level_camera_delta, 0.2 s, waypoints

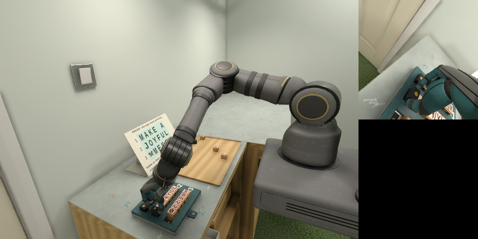R -98 412 433, 10 99 -5, -85 12 52, 10, tips 13 24 104, 13 56 105, 6 37 54. Base. Camera 452, -2 31 95, 100 7 0

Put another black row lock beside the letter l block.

R498502501500500500490t501510497i501491498m500500501 B500500500
